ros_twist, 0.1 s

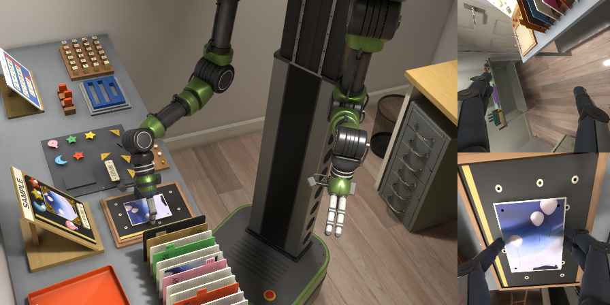R 498 -182 21, -1 -1 -100, -49 -87 1, 92, tips 0 -55 145, 12 54 147, -12 53 147. L 404 374 260, 69 32 -65, -59 -28 -76, 126, tips 0 75 145, 12 -74 147, -12 -74 147. Base. Camera 1414 688 1434, -62 -40 -68, -60 80 8

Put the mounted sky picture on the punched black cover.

right_twist: {linear: {x: 0.000, y: 0.000, z: 0.000}, angular: {x: 0.00, y: 0.00, z: 0.00}}
right_gripper: {position: 0.078}
right_thumb: {thumb_x: 0.000, thumb_y: -0.040, thumb_z: 0.000}
right_index: {index_x: 0.000, index_y: 0.030, index_z: 0.010}
right_middle: {middle_x: 0.000, middle_y: 0.040, middle_z: 0.010}
left_twist: {linear: {x: 0.000, y: 0.000, z: 0.000}, angular: {x: 0.00, y: 0.00, z: 0.00}}
left_gripper: {position: 0.126}
left_thumb: {thumb_x: 0.000, thumb_y: 0.000, thumb_z: 0.000}
left_index: {index_x: 0.000, index_y: 0.000, index_z: 0.000}
left_middle: {middle_x: 0.000, middle_y: 0.000, middle_z: 0.000}
cmd_vel: {linear: {x: 0.000, y: 0.000}, angular: {z: 0.00}}
